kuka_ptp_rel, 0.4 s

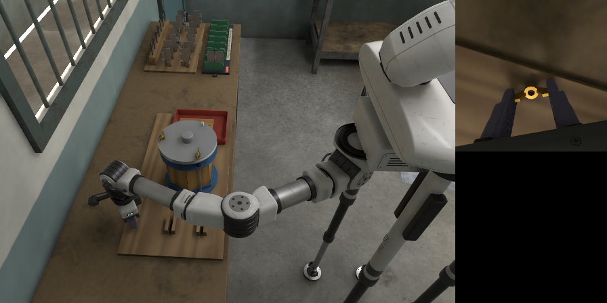R joints -34 92 94 61 86 88 -55, 893 49 856, -1 1 -100, 49 -87 -1, 39. Torso joints 599. Camera 585 653 1829, 0 -68 -73, -100 -2 1

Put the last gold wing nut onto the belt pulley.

PTP_REL {A1 -0.26, A2 6.41, A3 -3.96, A4 0.92, A5 -4.21, A6 6.15, A7 1.53}
GRIP(28.8)
